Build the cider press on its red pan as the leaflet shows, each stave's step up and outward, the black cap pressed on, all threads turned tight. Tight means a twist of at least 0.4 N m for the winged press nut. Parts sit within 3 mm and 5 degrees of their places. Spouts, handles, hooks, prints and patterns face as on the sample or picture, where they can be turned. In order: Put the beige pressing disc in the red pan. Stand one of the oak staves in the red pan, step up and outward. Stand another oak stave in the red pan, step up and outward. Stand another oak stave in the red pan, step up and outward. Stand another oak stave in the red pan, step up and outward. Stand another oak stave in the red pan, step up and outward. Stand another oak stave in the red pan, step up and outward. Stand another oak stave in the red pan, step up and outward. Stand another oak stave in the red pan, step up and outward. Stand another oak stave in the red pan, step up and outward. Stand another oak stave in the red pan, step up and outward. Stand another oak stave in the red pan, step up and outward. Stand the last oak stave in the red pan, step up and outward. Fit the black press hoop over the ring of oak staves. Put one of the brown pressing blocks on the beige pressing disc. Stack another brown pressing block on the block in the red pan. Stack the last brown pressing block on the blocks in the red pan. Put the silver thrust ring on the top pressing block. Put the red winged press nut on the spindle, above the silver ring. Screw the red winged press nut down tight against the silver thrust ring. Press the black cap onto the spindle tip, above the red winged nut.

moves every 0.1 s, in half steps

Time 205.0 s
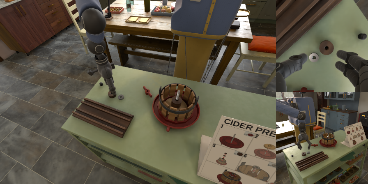C550 R450640381500600501464499593070t500453676i515545678m485545678e425510478

R484526513499508502500e486534512
R497512505e492528501
hold
hold
hold
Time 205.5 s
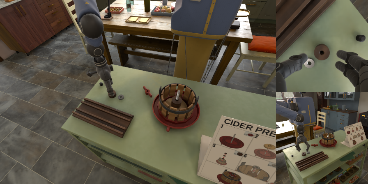C550 R447644383499600500467499594070t500453676i515545678m485545678e423515480

R502510501t500504500i500496500m500496500
R500524500t500505500i500495500m500495500
R500534500t500505500i500495500m500495500
R503536500t500505500i500495500m500495500
R502532501500500500500t500505500i500495500m500495500
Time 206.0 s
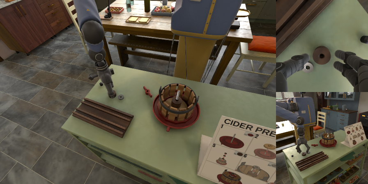C550 R447652383499600500467499594059t500458677i515540678m485540678e423519478

R502522501t500505500i500495500m500495500e495530497
R502510501t500505500i500495500m500495500
R503502502t500505500i500495500m500495500
Rt500505500i500495500m500495500
Rt500505500i500495500m500495500
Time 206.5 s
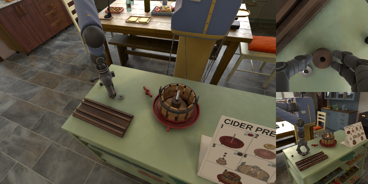C550 R447655383499600500467499594044t500466677i515533678m485533678e422522478

Rt500501500i500495500m500495500
Rt500501500i500499500m500499500
Rt500508497i500495498m500495498
Rt500517495i500490497m500490497
R502494501t500521493i500485495m500485495
R502480501m500485496
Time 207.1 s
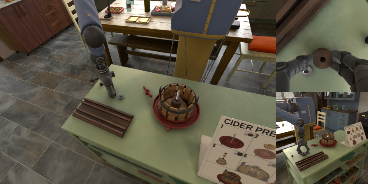C550 R447655383499600500467499594039t500469676i515530678m485531678e422522478

R507460500i500485496m500484496
R521436495
R535418488m500485496
R554416482
R572424475e523460467
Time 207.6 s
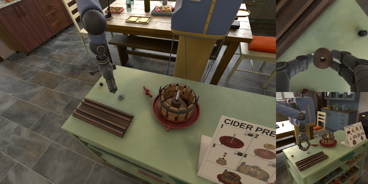C550 R454639381499600500467500594039t500469676i515530678m485531678e424514478

R582436470e527460458
R588446469
R591452469
R594456468
R596458468e535480444
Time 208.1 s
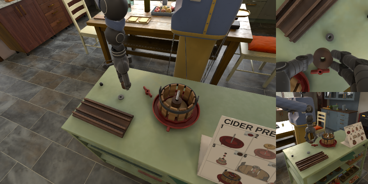C550 R477625372499600500467499595039t500469676i515530678m485531678e432505465

R597460466e539478442
R597460466e543474442
R597462466e556448444
R596460468e560446447
R596460468e554466448
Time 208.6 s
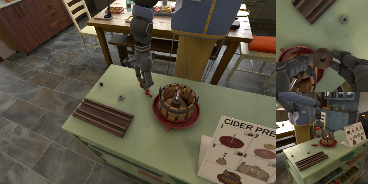C550 R502614363498600500467499595039t500469676i515530678m485531678e447493449

R596464468e550484447
R595466467e551486448
R599468464e555486446
R599476467e556492444
R590494470e550504447
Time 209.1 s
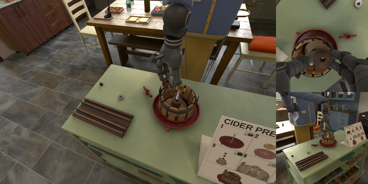C550 R528607353499600500467499595039t500469676i515530678m485531678e463488433

R572514475e540514454
R545524485
R521524495
R507514500498500499500
R503502502
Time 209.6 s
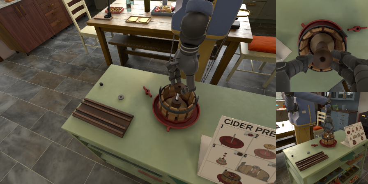C550 R539612349499600500467499595039t500469676i515530678m485531678e469491426

hold
hold
hold
R503502500
R503508500502500501500
